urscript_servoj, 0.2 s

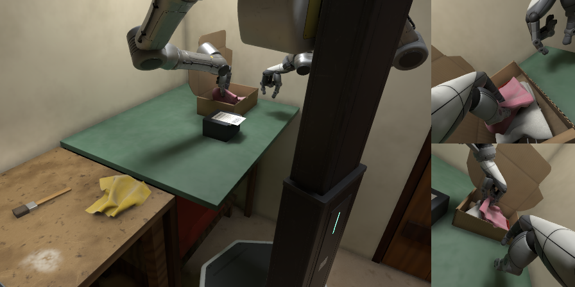R joints -29 46 -24 131 -4 -51 47, 349 -347 917, 6 1 -100, 100 0 6, 19, tips 14 26 134, 16 76 135, 7 47 80, -11 43 72. L joints 53 8 -87 81 30 -36 32, 512 -234 897, 4 -10 -99, -34 93 -10, 0, tips 17 -40 134, 18 -56 134, 7 -49 68, -11 -46 60. Torso joints 915. Base. Camera -368 649 1350, 63 -60 -50, -68 -73 3
servoj([-0.5031, 0.7977, -0.4245, 2.2905, -0.0678, -0.8979, 0.8214]) # right
rq_move(208) # right
set_thumb([0.014, 0.026, 0.134]) # right
set_index([0.016, 0.076, 0.135]) # right
set_middle([0.007, 0.047, 0.080]) # right
set_ring([-0.011, 0.043, 0.072]) # right
servoj([0.9210, 0.1323, -1.5200, 1.4067, 0.5307, -0.6247, 0.5565]) # left
rq_move(255) # left
set_thumb([0.017, -0.040, 0.134]) # left
set_index([0.018, -0.056, 0.134]) # left
set_middle([0.007, -0.049, 0.068]) # left
set_ring([-0.011, -0.046, 0.060]) # left
set_torso([0.915])
set_base([0.000, 0.000, 0.0000])

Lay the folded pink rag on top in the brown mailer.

rq_move(207) # right
set_thumb([0.015, 0.025, 0.134]) # right
servoj([0.9253, 0.1499, -1.5364, 1.4256, 0.5607, -0.6490, 0.5513]) # left
set_thumb([0.020, -0.068, 0.122]) # left
set_index([0.023, -0.033, 0.123]) # left
set_middle([0.007, -0.048, 0.068]) # left
set_ring([-0.011, -0.045, 0.061]) # left
set_base([0.000, 0.000, -0.0005])
